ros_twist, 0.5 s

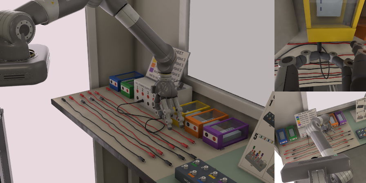R 629 122 821, -5 -10 -99, 38 -92 7, 0, tips 0 -13 158, 30 95 176, 0 8 160, -30 95 176. Base. Camera 293 -1493 1590, 13 92 -36, 99 -14 -1

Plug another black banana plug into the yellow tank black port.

twist: {linear: {x: 0.020, y: 0.010, z: 0.004}, angular: {x: 0.07, y: -0.18, z: -0.06}}
gripper: {position: 0.000}
thumb: {thumb_x: 0.000, thumb_y: 0.002, thumb_z: -0.001}
index: {index_x: 0.000, index_y: 0.000, index_z: 0.000}
middle: {middle_x: 0.000, middle_y: -0.004, middle_z: -0.002}
ring: {ring_x: 0.000, ring_y: 0.000, ring_z: 0.000}
cmd_vel: {linear: {x: 0.000, y: 0.000}, angular: {z: 0.000}}
